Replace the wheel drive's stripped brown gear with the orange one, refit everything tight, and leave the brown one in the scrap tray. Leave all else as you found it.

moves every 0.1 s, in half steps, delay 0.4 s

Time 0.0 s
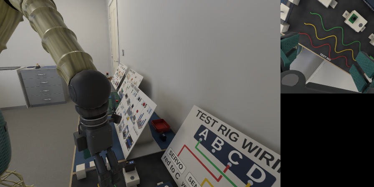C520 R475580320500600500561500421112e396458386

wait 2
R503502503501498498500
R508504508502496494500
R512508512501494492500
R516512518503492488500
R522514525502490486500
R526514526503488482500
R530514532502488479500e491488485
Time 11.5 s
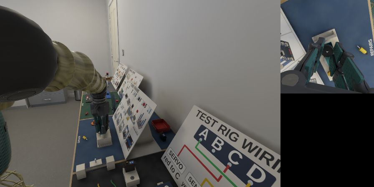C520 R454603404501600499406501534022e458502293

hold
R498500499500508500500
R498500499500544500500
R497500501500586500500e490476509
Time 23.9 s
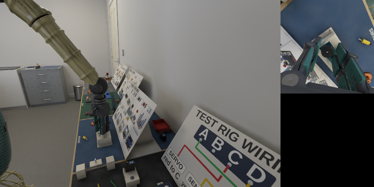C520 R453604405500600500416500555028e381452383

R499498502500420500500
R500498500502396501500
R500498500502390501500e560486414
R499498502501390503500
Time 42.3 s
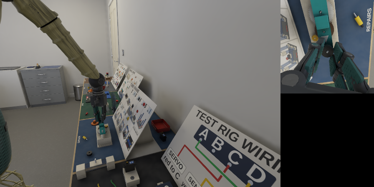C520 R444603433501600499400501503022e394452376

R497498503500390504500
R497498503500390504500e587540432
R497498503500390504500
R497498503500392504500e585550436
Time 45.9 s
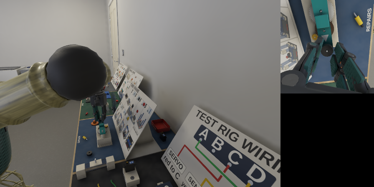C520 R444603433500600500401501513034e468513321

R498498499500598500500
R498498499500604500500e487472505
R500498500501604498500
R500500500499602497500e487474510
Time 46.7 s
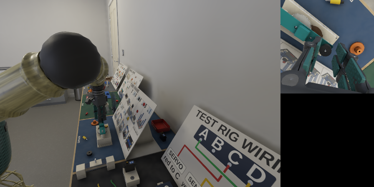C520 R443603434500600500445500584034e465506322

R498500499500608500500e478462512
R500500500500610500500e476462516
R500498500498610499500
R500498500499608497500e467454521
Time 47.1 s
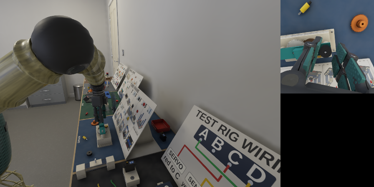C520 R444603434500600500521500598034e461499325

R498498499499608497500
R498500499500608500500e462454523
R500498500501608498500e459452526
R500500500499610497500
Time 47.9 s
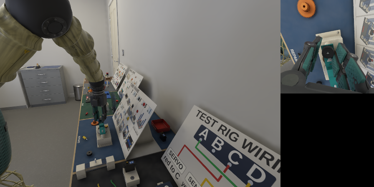C520 R443603433500600500596500473034e447480333

R498500499498606499500e436454549
R500498500498608499500e433458550
R501500498501608498500
R501500498501608498500e427466556
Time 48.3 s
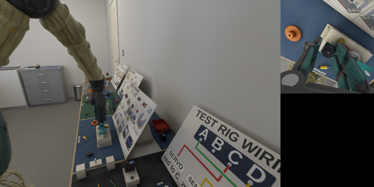C520 R443603434500600500547500412034e436468342

R500498500499608497500e428470557
R500500500498608499500
R500500500500608500500
R500500500499608497500e427486560
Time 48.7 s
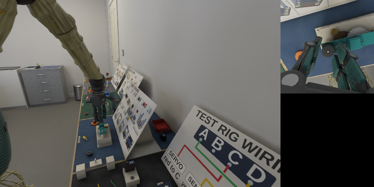C520 R443604433500600500469500405034e421459353

R500498500499608497500
R500498500501608498500
R500500500500584500500e445498548
R500500500498540499500
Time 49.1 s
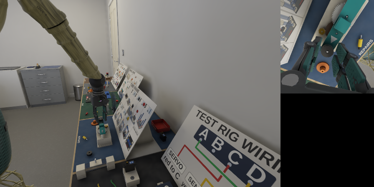C520 R443604433500600500414500449034e405454366

R500500500500510500500
hold
R500500500500498500479
R500500500
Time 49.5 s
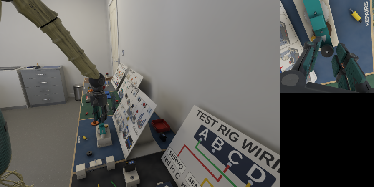C520 R443603434500600500405500530034e391452378

hold
hold
R498500499500476500500e518500484
R498500499500432500500
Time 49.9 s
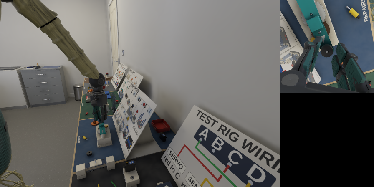C520 R443603434500600500406500535028e390452379

R498500499500402500500e565502443
R498500499501392503500
R497500501501390503500
R497500501500390504500e580520434
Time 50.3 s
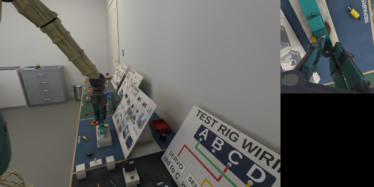C520 R444603434500600500404500528022e391452378

R499500502500392504500
R499500502500392504500e587532432
R499500502500392504500
R499500502500392504500e584542435
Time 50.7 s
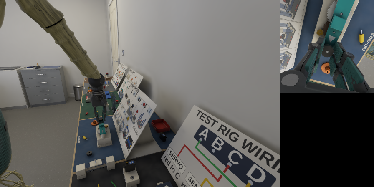C520 R443603434501600500412501453022e405453366

R498500504501392503500e582548439
R498500504501392503500
R498500504501390503500e574556447
R498500506500392504500
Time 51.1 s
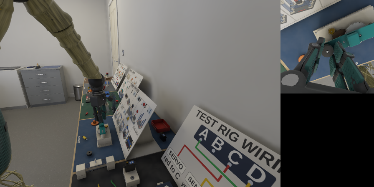C520 R443603433501600500473500404022e421459353

R498498506500392504500e564560455
R498498506501392503500
R498498506503392503500e555558462
R497498507502390505500
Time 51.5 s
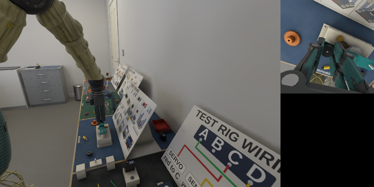C520 R444603433501600500551499414022e436469341

R497498507502390505500e547558470
R495498507501392503500e542558472
R495498507501392503500e538554477
R495498507502390505500e533550479
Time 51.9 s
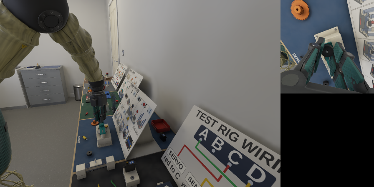C520 R444603433501600499597499477022e448480333

R495498507502390505500e529546482
R495498507501392503500e528546484
R495498507501392503500e525544487
R495498507500392504500e522540490
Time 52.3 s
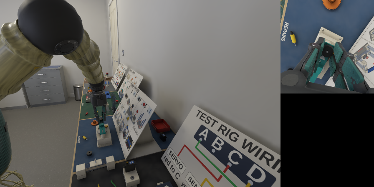C520 R444603433501600499583500555022e456491328

R495498507500392504500e521538491
R495498507501394503500e520536489
R495498507501396503500e518534494
R495498507501396503500e516534494
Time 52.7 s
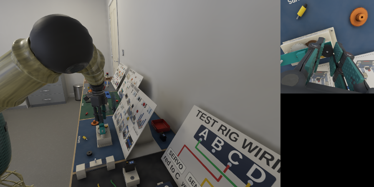C520 R444604433501600499517500599022e462500324

R495498507500396504500e514530493
R495498507500398504500e512530496
R495498507501408503500e510524496
R495498507501446503500e508518497
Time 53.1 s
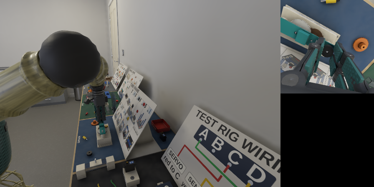C520 R444604433501600499442501581022e466508322

hold
hold
R495498507501502503512
hold
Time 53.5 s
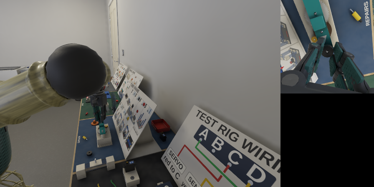C520 R444604433501600499402501520022e468513321

hold
R497500501502500501500
R500500500502502501500
R500500500500532500500
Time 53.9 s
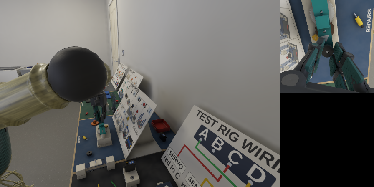C520 R444603433501600499401501513024e469514321

R497500501500572500500e491480505
R497498501500596500500
R500500500500602500500e489474506
R500500500499604497500
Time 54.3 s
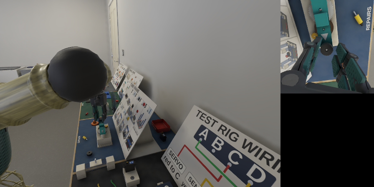C520 R444603434500600500401500514034e469514321

R498500499498604499500e486472507
R498498499500604500500
R500498500501606498500e484468506
R500500500501608498500
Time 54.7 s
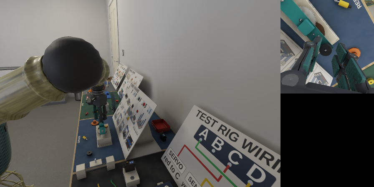C520 R443603434500600500429500570034e467509322

R500500500498608499500e479462513
R500498500498610499500
R500500500501608498500e475460513
R498500499501608498500
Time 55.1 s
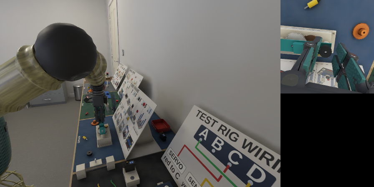C520 R443603434500600500499500600034e463502323

R498500499500608500500e471458518
R500498500498610499500e469456522
R500498500499610497500
R500500500499608497500e459450526
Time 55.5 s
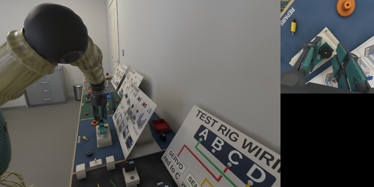C520 R444604434500600500572500570034e458494326

R497498501500608500500
R500500500500610500500e455450531
R500498500499608497500e450450536
R500500500499608497500
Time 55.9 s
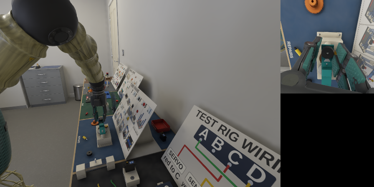C520 R444604433500600500600500495034e451483331

R500500500501608498500
R500498500501608498500e436452545
R498498499500608500500
R500500500500608500500e432460554
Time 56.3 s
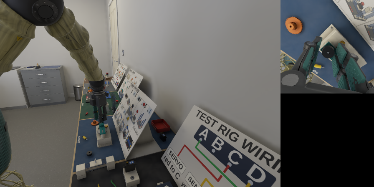C520 R443603434500600500565500424034e441473338

R500500500499608497500
R500500500499608497500e428468559
R500498500500608500500
R501500498500608500500
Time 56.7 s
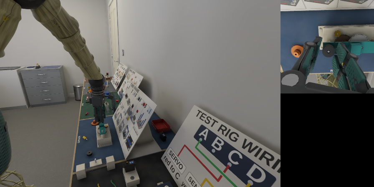C520 R443603433500600500490500400034e427463348

R500500500499606497500e427482560
R497500501499608497500
R500498500501608498500
R501498498500588500500e442496550
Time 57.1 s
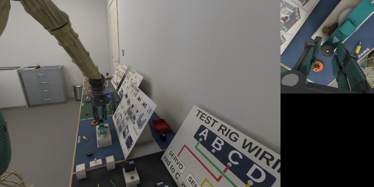C520 R443603434500600500421500439034e411455360

R500500500500546500500
hold
hold
R498498499498498499479
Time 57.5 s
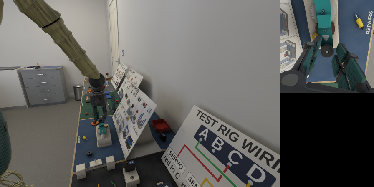C520 R443603434500600500401500515034e395452374

R497498501
hold
hold
R499500502502478501500
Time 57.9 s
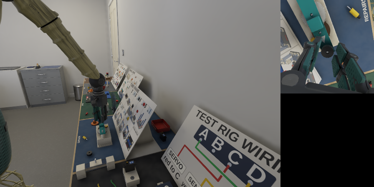C520 R444604433500600500406500535034e392452377

R499500502501436503500e548502457
R497500501501404503500e570506441
R497500501501392503500
R497500501501390503500e583516431
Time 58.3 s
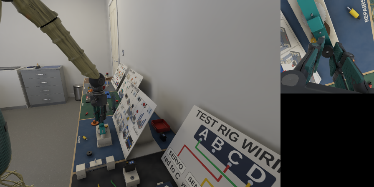C520 R444603433500600500406500535022e391452378

R497500501500390504500
R497500503500390504500
R497500503500390504500e590536431
R497500503500388504500
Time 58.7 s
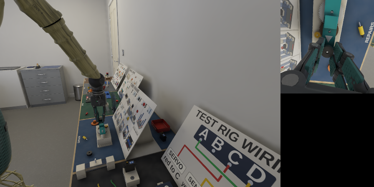C520 R444603433501600500403501475022e402453368

R497500503500388506500
R497500503500390506500e585552438
R497500503500390504500e581558441
R497500503500390504500
